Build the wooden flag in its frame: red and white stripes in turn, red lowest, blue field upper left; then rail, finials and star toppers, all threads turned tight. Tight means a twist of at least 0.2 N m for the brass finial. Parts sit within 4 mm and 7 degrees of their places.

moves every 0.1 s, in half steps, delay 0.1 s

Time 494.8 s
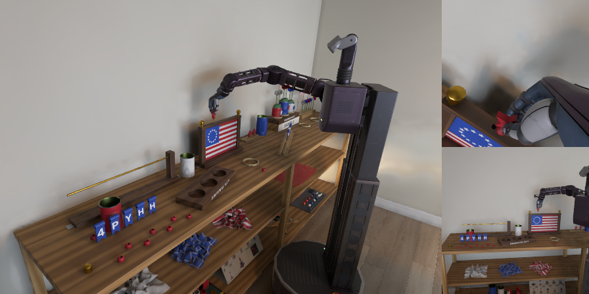C522 R490598630497600492426503567006t512530604i518547605m503549605r489546602l477545592e572547645

Rt501507498i500495499
Rt501509497i500495498r501499500
Ri500494498m501498499l500499500
R501498497t501507498i500495498
R499506498503502503500t501507498
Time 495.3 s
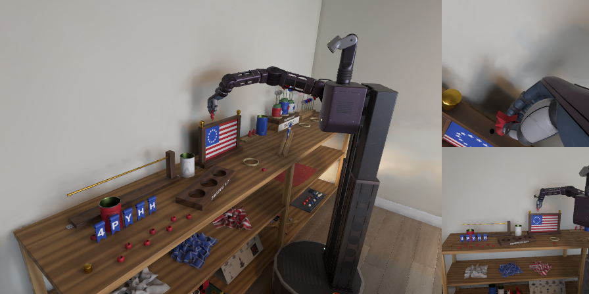C522 R489599631497600492427503568006t512530604i518548605m503549605r489546603l477545592e571549644

R499514498t501509497i499494498m500497499e498500494
R499516498
R501510497
R503508497
R502506499i499493498r500499499
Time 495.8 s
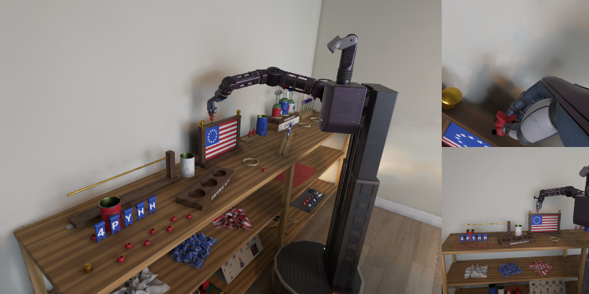C522 R488602632495600493427502569005t513530604i518548605m504549605r490545603l477545592e571549643

R502504499
R501502497
R502502495t501507498i500494498m500498499
Rr500501500
R503504497t500506499i500495498
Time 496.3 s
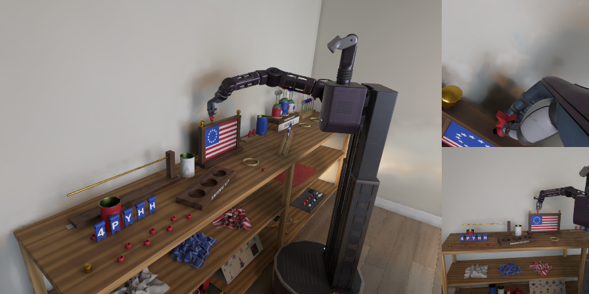C522 R488603632495600493427501569005t513530604i517548606m504549605r490545602l477545592e571550643

R502506499m500499500r500499500
Rr500499500
Rt501505498i500497499
Rt501504499i500498500m500499500
Ri500499500
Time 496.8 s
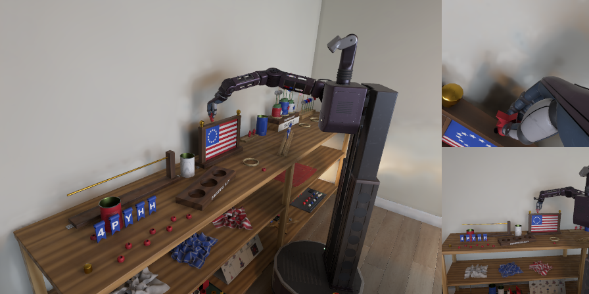C522 R488604632496600493427502569006t512529605i518547605m503549605r490545602l477545592e571550644

R501496497t501503499
R501488497501502502500
R503480497501504504500t501502499
R505478496499510509500m500500499
R508480497498516513500
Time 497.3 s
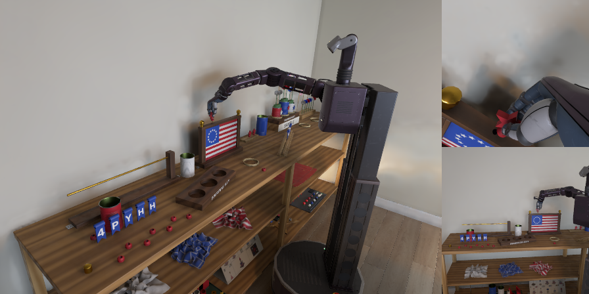C522 R488602632494600493428500570007t513529605i518548606m503549605r490545602l477545592e571549644

R506488498498514511500t500505499
Rt501508498i500496498m500498500
Rt501511497i500494498r500499500
Rt501510497m500497499
R503500497t501508498
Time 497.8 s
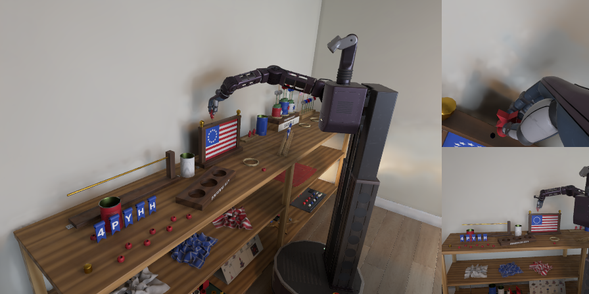C522 R489599632486599493435497576006t513530604i518548606m503549605r490544602l477545592e572547645

R503506497500498506500t501505498i499495498m500498499
R504510499498498513500t501504499i499496499
R504514499497498516500t501504499i499497499
R503514497497496514500
Rt501504499
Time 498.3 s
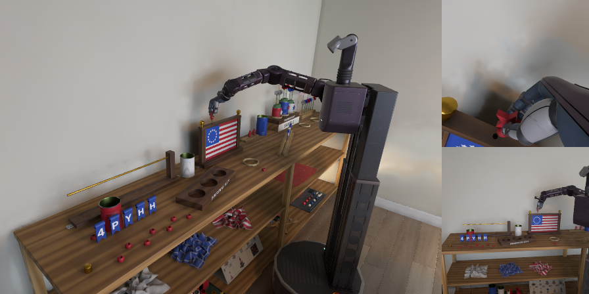C522 R489601632479597492434492575006t513530605i518548606m503549605r490544602l477545592e573548649

R503502497t501503499i500498499m500499500
hold
Rt500503499
Rt500505499i500497499
R501500497499494503500t500506498i500496498
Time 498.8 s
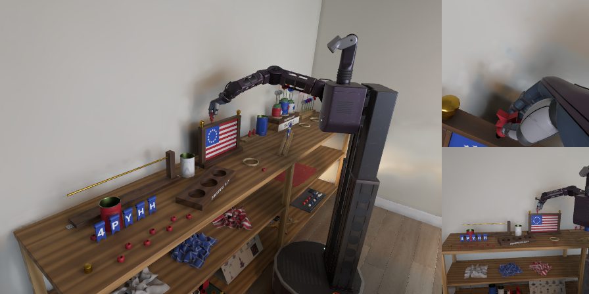C522 R489603632476597490433491574007t513529605i518548606m503549605r490544602l477545592e574548650

R501502497499490503500t501507498i500496499m500498499
R504502499498492501500t501506499
R502502499t501507498i499495499
R501504497
R500504494t501505498i500496498
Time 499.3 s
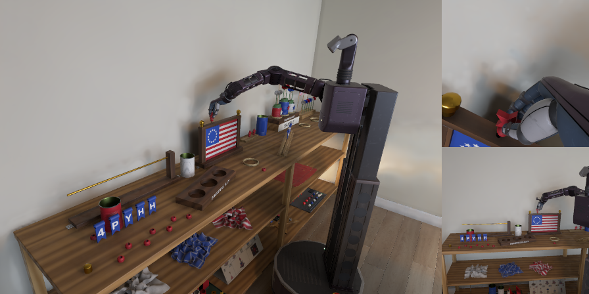C522 R489604632476596488430491571006t513530605i518548606m503549605r490544602l477545592e575549652

R502502495t500504499
R503502497t500503499i500497499m500499499
R504502499t501506498
Rt501508498i499496499m500498499
R501500497t501508498i499495498
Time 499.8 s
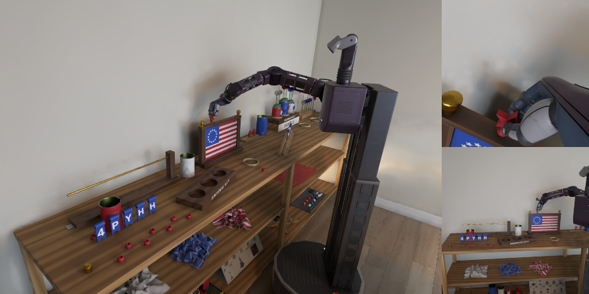C522 R489605632476596488430491570006t513530604i518548606m503549605r490544602l477545592e575549652

Rt501509498i499494498r500499500
Rt501508498i500494498
Rt501507498i500495498
Rt500504499i500496499
R503504497t500503499m500499500
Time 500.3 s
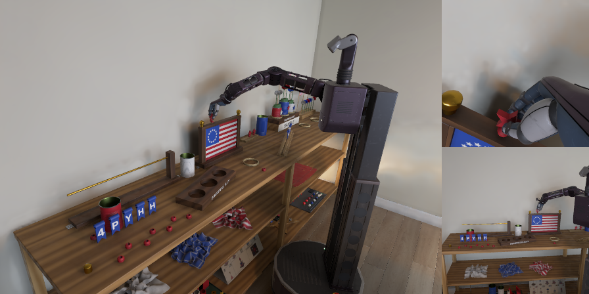C522 R489605632476596488430491571006t513530605i518548606m503549605r490543602l477545592e575549652

R503510497501498502500t500503499i500497499e500498500
R501510497t500502499
R501506497i500498499
hold
Rt500505499
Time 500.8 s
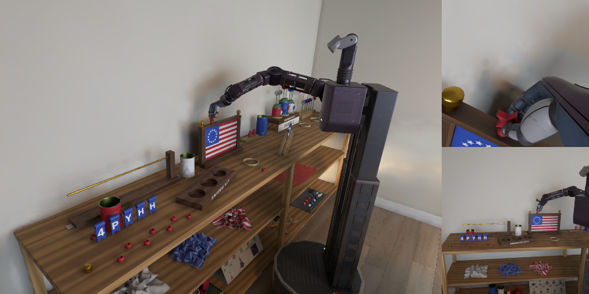C522 R489607631475596488429491570007t512529605i518548605m503549605r490543602l477545592e574549652

Rt501508498i500496499m500498499
Rt501509498i500495499
Rt501506498i500496499
Rt500501500i500499500m500499500
Rt500498500i500501500m500501500r500501500l500501500
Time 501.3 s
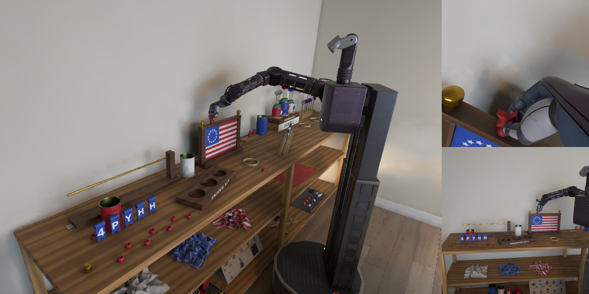C522 R489607631475596488429491570006t513530605i518548606m503549605r490543602l477545592e574550652

Rt500496500i500503500m500503500r500504500l500504500
Rt500495500i500505500m500505500r500506500l500505500
Rt500493500i500508499m500506500r500513500l500512500
Rt500495500l499510500
Rl500507500
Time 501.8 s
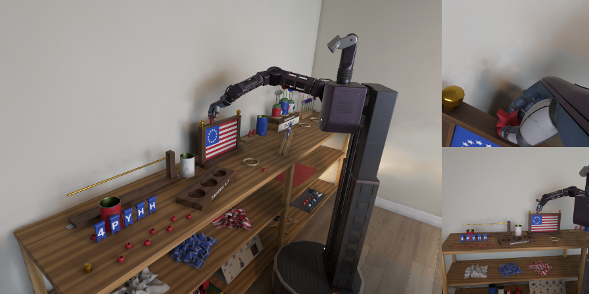C522 R489607631475596488429491570017t512524605i518553606m503554605r490550602l477551592e574550652

Ri499501500l500503500
hold
hold
R501486497
R501470497
R504460499
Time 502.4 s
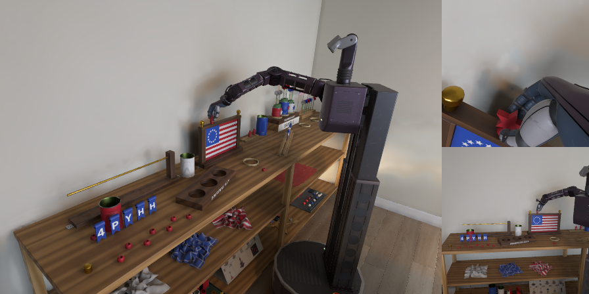C522 R489606631475596488429491570022t513522605i517557605m503556605r490557602l477558592e574549652

R504458499
R501472497
hold
R501498497
hold
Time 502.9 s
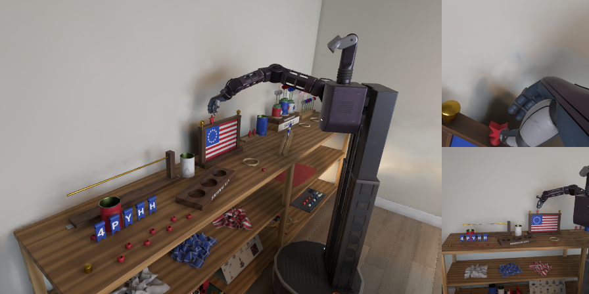C522 R489599631475596488429491570022t513522605i517557605m503556605r490557602l477558592e575546652

R504498501i500501500m500502500r500501500l500501500
R514498514
R524498532501498497500
R533498550502498495500e528490543
R539498562502498495500e535486549
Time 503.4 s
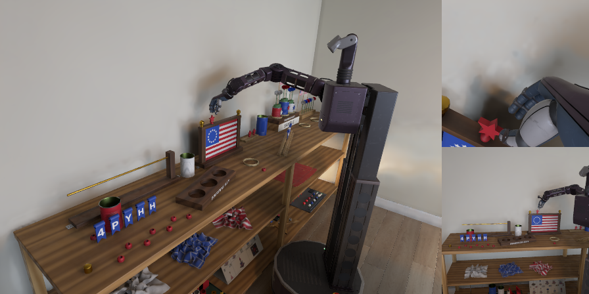C522 R492599636477597488428491569024t513521605i517558605m503558605r490558602l477559592e578545656

R547498572504498494500
R555496582504498492500
R557498588504496492500
R558498590504496492500e561496559
R560498591506498492500
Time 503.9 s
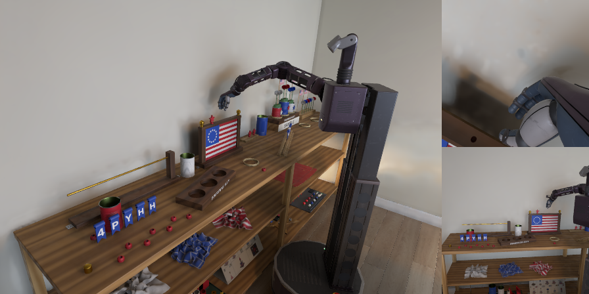C522 R505599658482598491426493567024t513521605i517558605m503558605r490558602l477559592e590543672

R560496591506498492500
R558496592506498492500e566522553
R558496592506496492500
R559498594506496492500
R558498590504498492500
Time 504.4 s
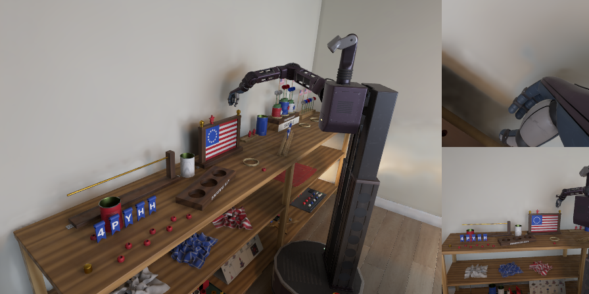C522 R521598684490599495424496565024t513521605i517558605m503558605r490558602l477559592e608546686

R558496590504498492500
R558498590506498492500
R558506592506498492500e549514519
R557516588506498492500e544522516
R554538579504498494500e541532515
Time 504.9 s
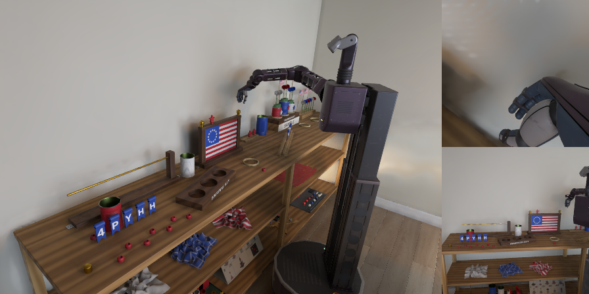C522 R537599709497600498422499563024t513521605i517558605m503558605r490558602l477559592e623551693

R550560567503498497500e534536513
R543580555
R537592544
R532598537
R529596534
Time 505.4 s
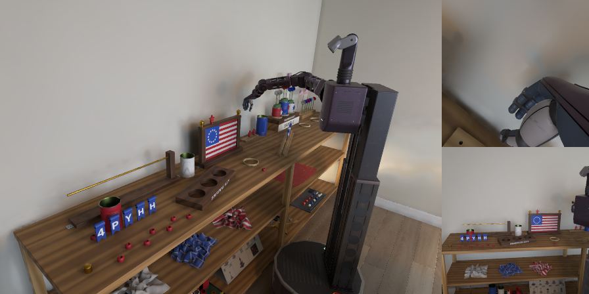C522 R548619725500600500422500562024t513521605i517558605m503558605r490558602l477559592e631560696

R529594532
R528590530
R521580524
R512568517
R504556511e478534493
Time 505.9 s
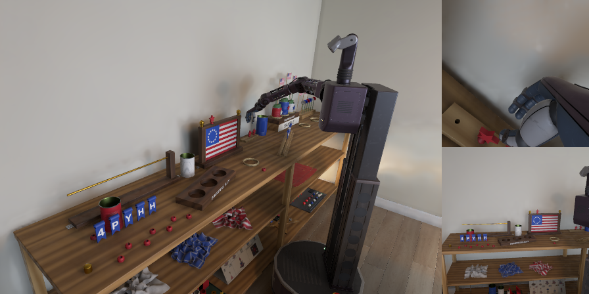C522 R555643734500600500422500562024t513521605i517558605m503558605r490558602l477559592e629567696

R500542506e476526494
R500522500e486516497
hold
hold
hold
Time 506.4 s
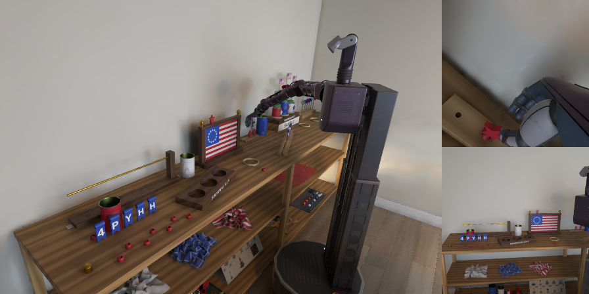C522 R555650736500600500422500562024t513521605i517558605m503558605r490558602l477559592e625572695

R503514497502496499500
R505530496502492499500
R505536496500492500500
R503534497500494500500
R502530495500496500500
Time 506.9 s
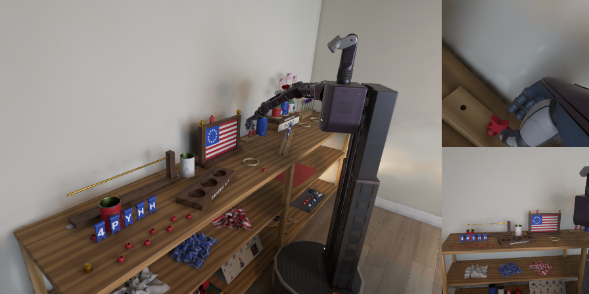C522 R556657736500600500419500558024t513521605i517558605m503558605r490558602l477559592e623575694

R501524496
R501512497
hold
R502498495
hold
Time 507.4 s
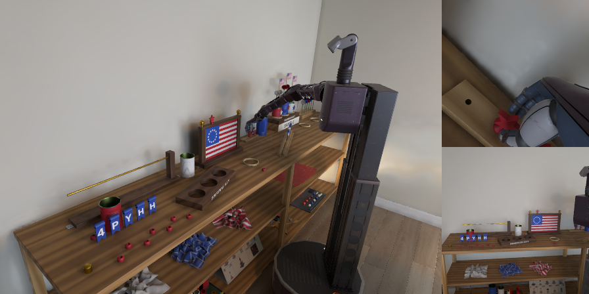C522 R556661736500600500418500557024t513521605i517558605m503558605r490558602l477559592e621579693

hold
hold
hold
R501498496
R500498494
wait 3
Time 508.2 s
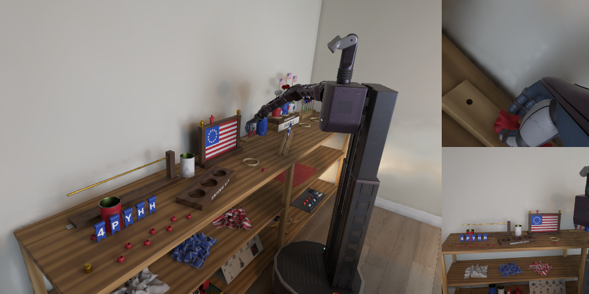C522 R556661735500600500418500557024t513521605i517558605m503558605r490558602l477559592e621579693

Rt500506500i500490500m501490500r500490500l500495500
hold
Rt500506500i500495500m500494500r500495500l500495500
Rt500505500i500497500m500497500r500498500l500495500
Rt501508498i500495499m500497499r500499500l500496500
Rt500503500i500498500m500499500
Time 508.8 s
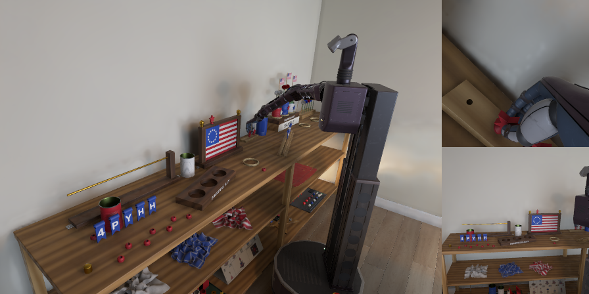C522 R555661735500600500418500557009t513528605i517549605m503549606r489550602l477553592e621579693

Rt501508497i500496498m500498498r500494500l500493500
Rt501515494i500492497m500496498
R501490496t501513495i500493497
R500478494
R500466487i499492497r501497499
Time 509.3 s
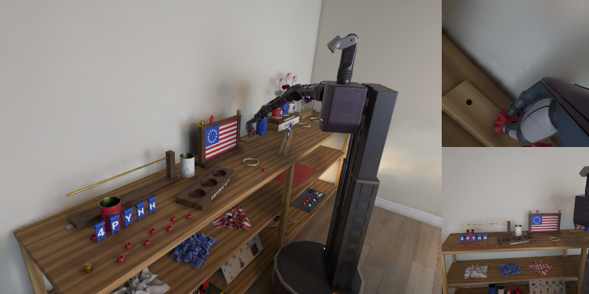C522 R555661735500600500418500557005t513531604i518549605m503548605r489545603l477545592e621578693

R500460477
R497458463
R493456451
R491454439
R490452429e522474507
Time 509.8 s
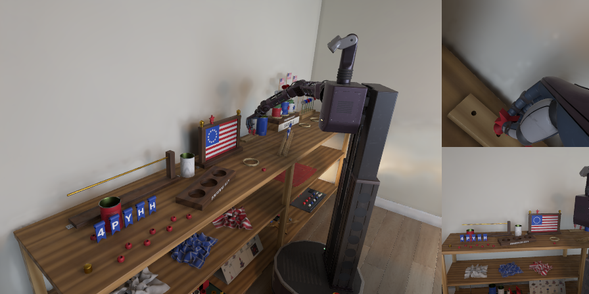C522 R554651729500600500418500557005t514531604i517549605m503547605r490544603l477544592e627571695

R486448420t499511496e517478505
R484444414
R484442408
R485440405
R485440404m500498500
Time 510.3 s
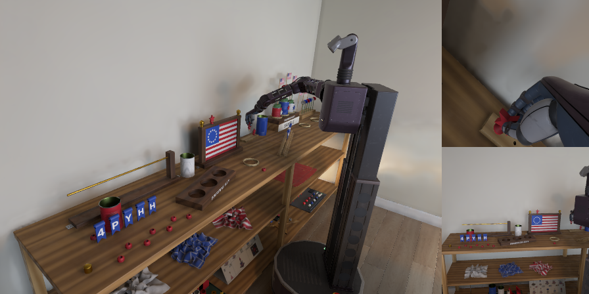C522 R551637708500600501418499558005t514531604i517549605m503547605r490544603l477544592e632566697

R483440404t498511497
R483440404
R482440402t498510497i500493498e463476492
R483440404t498508497i500495498m500499499e455468488
R483440404t498505498i500496499m500500499e453470487
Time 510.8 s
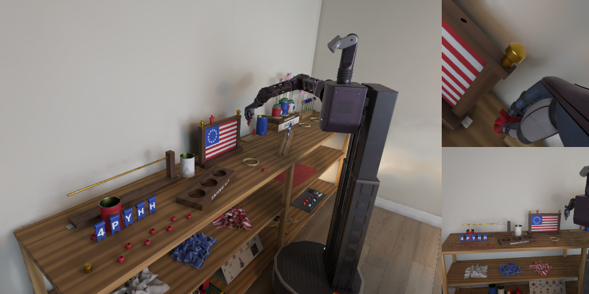C522 R546621683499600500418499558005t513530605i517548605m503547605r490545603l477544592e627562696

R483440406t498504498i500497499m500501500r500498499e449466482
R483440404t498503499i500498500e439444471
R478442404t498506498i500496499m500499500e435426460
R470444404t499509497i500494498m500498499e432416448
R453452415e430416434
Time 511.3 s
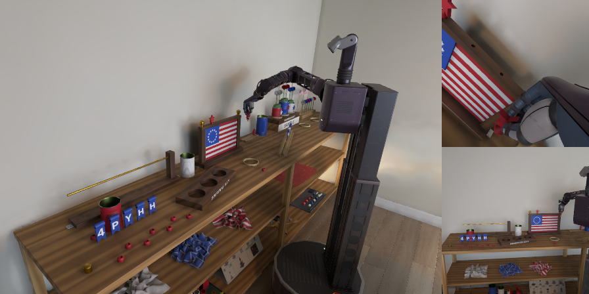C522 R541605658499600500418499557006t513529604i517549606m503548605r490544603l477544592e611549689

R431464427e429432426
R418478442t499508498e430466429
R418490459e439494443
R424496472t499509497e449504452
R438500480t499508498
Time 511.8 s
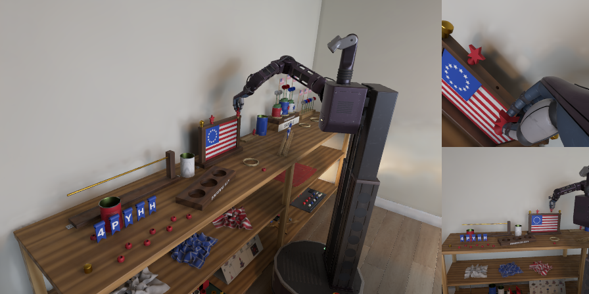C522 R523597640500600500418500558006t513530605i518548605m503547605r490544603l477544592e592535670

R459500485t499507498i500496499m500499500
R482500492t499506498i500497499
Rt499505498
Rt499504499i500497499r500499499
Rt499503499i500498499
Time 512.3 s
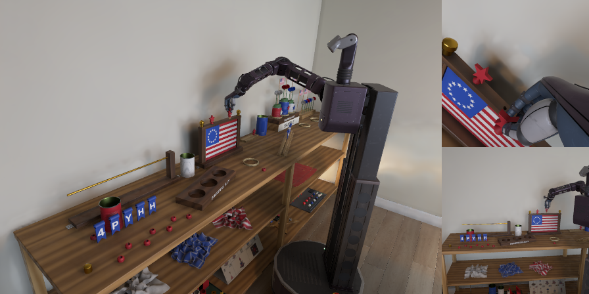C522 R513597638500600500418500557006t513529604i518548605m503547605r490544603l477544592e586537664

Rt499505499i500497499
hold
R502500499t500506498
hold
Rt499504499i500498499
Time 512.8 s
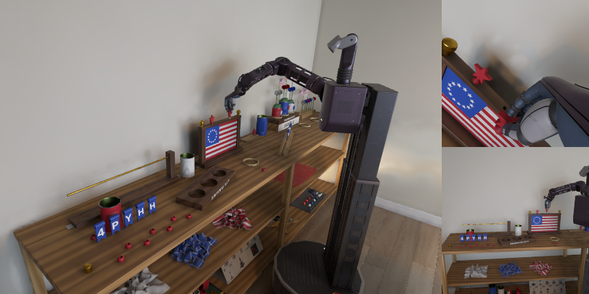C522 R513597638500600500418500557006t513529605i518548605m503547605r489545602l477544592e586537664

Ri500497499
Rt499507498i499496499
R500498500t500508498
R490498508497498499500t500506498
R479500518494496500500t500505499i500497499
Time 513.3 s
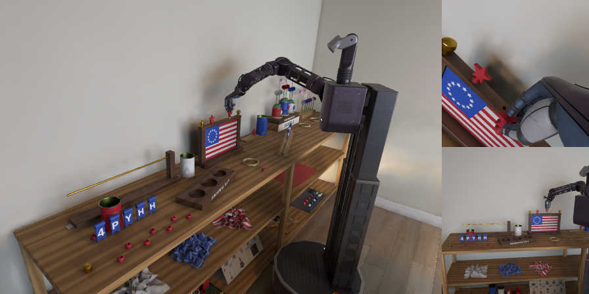C522 R513597638500600500418500557006t513529605i517548605m503547605r489545602l477544592e586537664

R471502525492494501500t499503499i500498499r500499500
R466502529492494501500r501500500
R469500526492496501500t499503499m501500500
R472502523494496500500t500503499
R478504516496496501500t500505498i500497499r499500500
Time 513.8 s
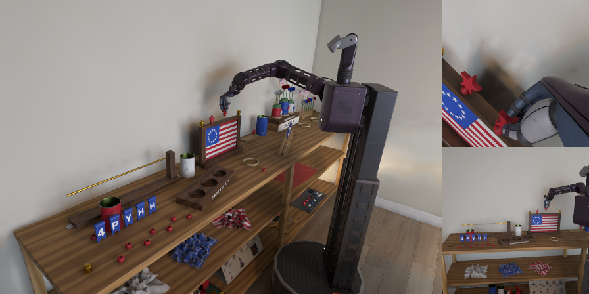C522 R505598645501600493416504554007t512529605i517548605m503547605r490545602l477544592e585542666

R485506512t500507498i500496499m500499500
R493504505t500509498i500495499
Rt501511497i500494498m500497499r500498499
R501498497
Rt500507498i500495499m500498499
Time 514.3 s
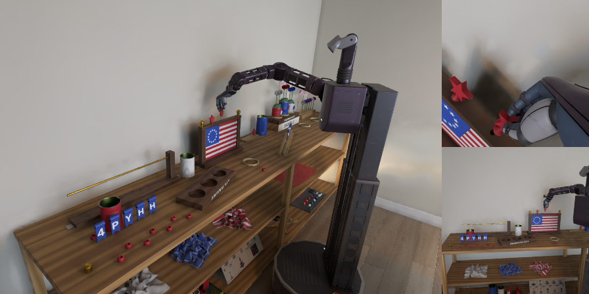C522 R501599648500600491415505552005t513530604i517548606m504548605r489546603l477544592e584544666

Rt500504499i500497499
R503506497506504504500t500503499i500497499m500499499r501499500
R502512495511506507500t500503499i500498499e497492492
R502514495510504505500t500503499
R502512495t500502499
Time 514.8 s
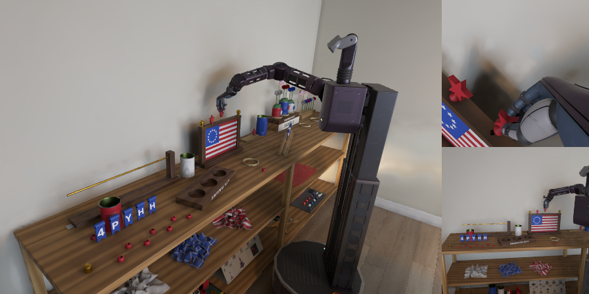C522 R501600648498600495416501554006t513529605i518548606m504547605r490545602l477544592e584544665

R503510497t500503499i500497499
R502506499t500506499
R502504499t500510498i500495499
R501502496t500511497
R502502495t500507498i499496499
